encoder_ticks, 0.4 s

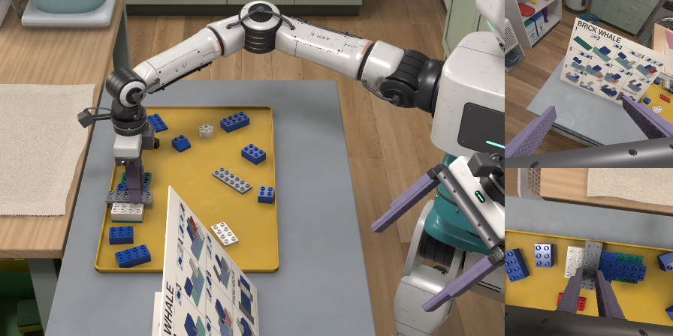R joints -22 100 6 63 -74 80 36, 350 -691 49, 0 0 -100, -88 -47 0, 24. L joints 108 21 -75 86 96 -73 43, 541 -53 323, 38 -53 -76, -51 -81 30, 128. Torso joints 342. Base. Camera 1401 172 1185, -68 -38 -62, -49 87 1
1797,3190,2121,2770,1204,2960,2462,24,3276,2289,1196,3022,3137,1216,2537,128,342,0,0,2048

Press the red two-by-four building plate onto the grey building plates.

1803,3189,2119,2770,1202,2964,2461,39,3276,2289,1196,3022,3136,1216,2537,128,342,0,0,2048
